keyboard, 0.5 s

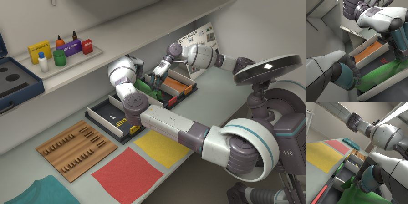R 45 1002 1362, -19 96 -22, -64 -29 -71, 0, tips 14 51 152, 26 60 154, 5 64 156. L -80 999 1481, 0 100 7, -66 6 -75, 0, tips 22 -51 153, 31 -66 155, 6 -62 154. Base. Camera 1131, 1 63 78, 100 -2 0

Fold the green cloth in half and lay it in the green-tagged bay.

R> a19 f13 s21 L> a18 f12 s22 k3 j3
